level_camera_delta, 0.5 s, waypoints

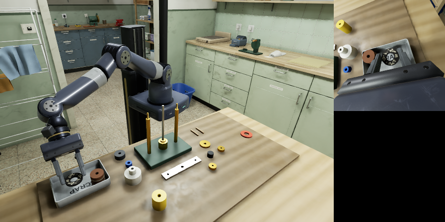R -281 475 445, 41 71 -57, -82 0 -58, 49. Base. Camera 1360, 0 48 88, 100 -1 0

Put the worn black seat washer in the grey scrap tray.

R500532500500500500492 B500500500
